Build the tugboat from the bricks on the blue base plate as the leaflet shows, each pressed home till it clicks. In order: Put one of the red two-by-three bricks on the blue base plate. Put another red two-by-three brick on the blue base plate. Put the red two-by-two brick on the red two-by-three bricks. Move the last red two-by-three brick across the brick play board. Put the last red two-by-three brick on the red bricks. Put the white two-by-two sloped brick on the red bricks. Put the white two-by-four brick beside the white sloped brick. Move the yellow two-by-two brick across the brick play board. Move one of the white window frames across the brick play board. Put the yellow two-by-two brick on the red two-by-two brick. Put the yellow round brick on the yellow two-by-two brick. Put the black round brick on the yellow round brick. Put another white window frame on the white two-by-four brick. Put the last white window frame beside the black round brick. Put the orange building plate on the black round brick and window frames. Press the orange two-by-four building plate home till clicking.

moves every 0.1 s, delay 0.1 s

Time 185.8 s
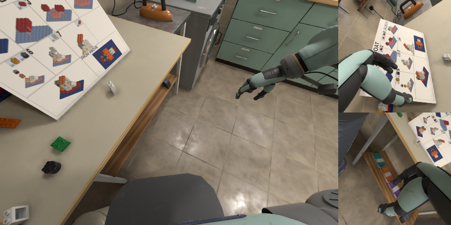C560 R566586315500600500400500507031t512509604i513569605m505537562e630535256 L417527299500600501510501401057t513495604i518426605m504426605e370519233

R500483499501500500500e500493500 L500483499e501482499
R500482499e500492501 L500482498e501482499
R500481499e500490501 L500481498e501481499
R500480499500500500500e499488501 L500479499e501480499
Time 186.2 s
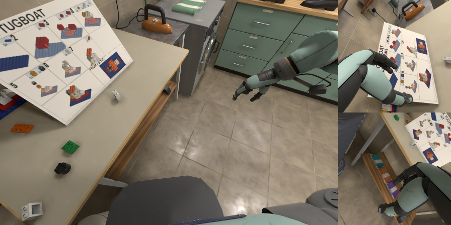C557 R566588320500600501400500507031t512509604i513569605m505537562e630542261 L417529305500600501510501401057t513495604i518426605m504426605e370522237

R500480499e499488501 L500480500e501481500
R500481499e499488501 L500482500e501481500
R499480499e499486501 L500480499e501480499
R500479499e498485501 L500479499e501479499
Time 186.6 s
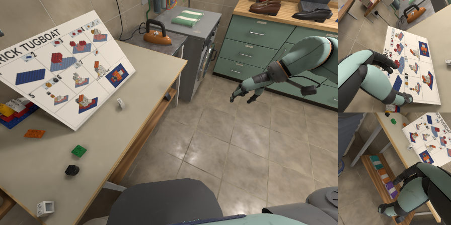C555 R565590325500600500400500507031t512509604i513569605m505537562e629546266 L416531310500600501511501401057t513495604i518426605m504426605e370524242

R500478499e498484501 L500478499e501479499
R500479499e498484501 L499480499e501479499
R500479499500500500500e498483501 L500479499e501478499
R500478499e498481500 L500478500e502477499
